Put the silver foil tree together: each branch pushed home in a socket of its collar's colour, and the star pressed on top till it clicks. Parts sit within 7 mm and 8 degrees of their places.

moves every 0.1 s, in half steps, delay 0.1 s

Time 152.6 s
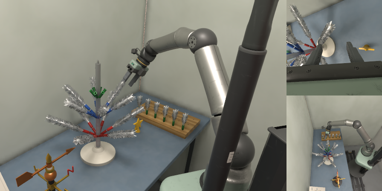C526 R494632540453588494562538569058e555550466

R606534524507504479500
R607532518505504476500
R607534514505504476500
R608536510505504478500
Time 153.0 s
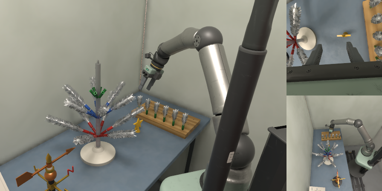C526 R518640544468595499569524568058e559548465

R606538504503506478500
R605540499503504478500
R603542497501504478500
R606544493501504478500
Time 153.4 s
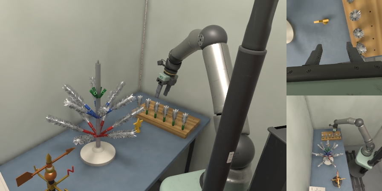C526 R542649544484599501574512566058e563547465

R602550491501504478500e499504506
R598552490499504478500
R588560489498502482500
R580566490500502488500
